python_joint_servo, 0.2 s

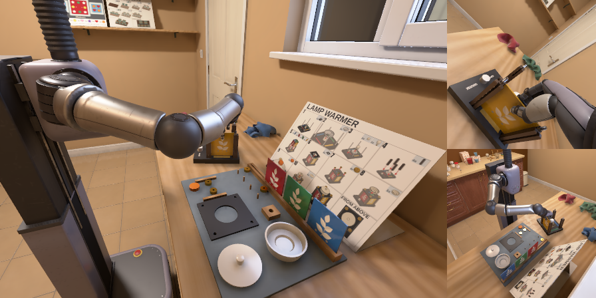R joints 78 45 97 96 -75 -52 -34, 504 -11 121, 0 13 -99, 24 96 12, 0, tips 13 34 104, 19 44 105, 6 42 104, -8 36 47. Torso joints 821. Base. Camera 232 -715 458, 33 82 -47, 93 -36 2
arm.servo_j([1.356, 0.780, 1.701, 1.669, -1.301, -0.899, -0.587])
arm.gripper.move(0.000)
arm.move_thumb(0.013, 0.034, 0.104)
arm.move_index(0.019, 0.044, 0.105)
arm.move_middle(0.006, 0.042, 0.104)
arm.move_ring(-0.008, 0.036, 0.047)
torso.move(0.821)
base.move(0.000, 0.000, 0.000)

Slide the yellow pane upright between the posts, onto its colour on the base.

arm.servo_j([1.342, 0.776, 1.692, 1.662, -1.305, -0.883, -0.599])
arm.move_thumb(0.015, 0.064, 0.087)
arm.move_index(0.016, 0.028, 0.096)
arm.move_middle(0.004, 0.026, 0.094)
